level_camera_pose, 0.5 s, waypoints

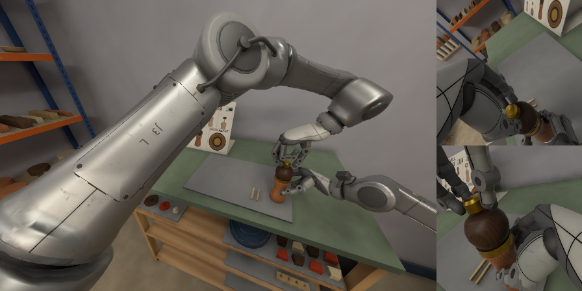R 229 391 385, -81 58 10, 13 0 99, 37, tips 14 23 134, 26 76 135, 8 76 135, -11 46 60. L 227 284 386, 0 100 0, 95 0 -31, 26, tips 15 -29 134, 26 -71 136, 7 -71 136, -11 -44 71. Base. Head 17 30. Camera 462, 0 50 87, 100 0 0
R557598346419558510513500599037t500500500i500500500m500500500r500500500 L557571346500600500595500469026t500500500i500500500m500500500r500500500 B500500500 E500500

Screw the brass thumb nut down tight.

R557599346420559510512500599022t496532490i498483495m499485495 L557571347500600500593500463001t504469490i497518495m499516494r500500497
